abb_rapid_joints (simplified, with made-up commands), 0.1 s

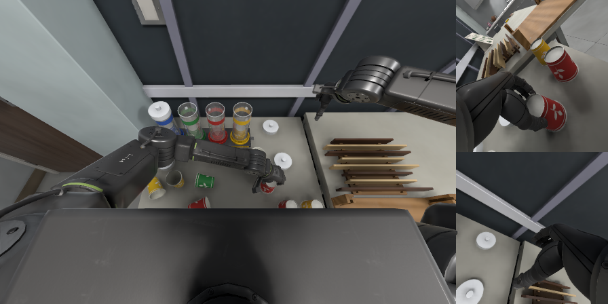R joints 106 73 -111 127 53 -72 79, 478 -303 264, 0 0 -100, 95 -30 0, 74, tips 13 -4 105, 17 83 105, 3 83 105, -11 84 102, -23 83 88. L joints 55 3 -104 93 48 -41 9, 289 -184 26, 0 0 -100, 3 100 0, 45, tips 13 -8 105, 17 -64 106, 3 -65 106, -10 -59 102, -23 -61 92. Torso joints 812. Base. Head 0 63. Camera 117 -2 649, 45 0 -89, 0 -100 0
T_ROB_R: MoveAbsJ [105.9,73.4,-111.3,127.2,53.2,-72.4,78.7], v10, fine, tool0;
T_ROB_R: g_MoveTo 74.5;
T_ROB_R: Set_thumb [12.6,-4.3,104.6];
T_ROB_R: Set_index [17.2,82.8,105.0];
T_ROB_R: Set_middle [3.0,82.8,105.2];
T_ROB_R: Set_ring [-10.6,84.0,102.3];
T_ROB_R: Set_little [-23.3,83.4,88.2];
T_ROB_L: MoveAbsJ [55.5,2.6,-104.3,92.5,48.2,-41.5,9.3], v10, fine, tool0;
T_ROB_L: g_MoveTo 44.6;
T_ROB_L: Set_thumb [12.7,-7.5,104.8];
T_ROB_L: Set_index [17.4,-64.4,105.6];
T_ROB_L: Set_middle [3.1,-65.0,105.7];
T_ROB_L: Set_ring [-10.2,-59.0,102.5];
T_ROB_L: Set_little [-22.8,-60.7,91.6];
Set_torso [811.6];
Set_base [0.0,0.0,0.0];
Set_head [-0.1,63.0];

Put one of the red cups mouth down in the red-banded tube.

T_ROB_R: MoveAbsJ [106.0,73.4,-111.2,127.2,53.4,-72.5,78.7], v10, fine, tool0;
T_ROB_R: g_MoveTo 74.7;
T_ROB_R: Set_thumb [12.7,-4.7,104.5];
T_ROB_R: Set_middle [3.1,82.9,105.2];
T_ROB_R: Set_ring [-10.6,83.8,102.3];
T_ROB_R: Set_little [-23.4,83.2,88.6];
T_ROB_L: MoveAbsJ [59.5,4.6,-102.5,99.2,49.8,-45.2,12.2], v300, fine, tool0;
T_ROB_L: g_MoveTo 29.3;
T_ROB_L: Set_thumb [12.7,-11.0,104.8];
T_ROB_L: Set_index [17.1,-62.4,105.5];
T_ROB_L: Set_middle [3.2,-62.4,105.3];
T_ROB_L: Set_ring [-10.2,-58.4,102.5];
T_ROB_L: Set_little [-22.8,-60.5,91.6];
Set_torso [810.8];
Set_head [-0.1,62.9];
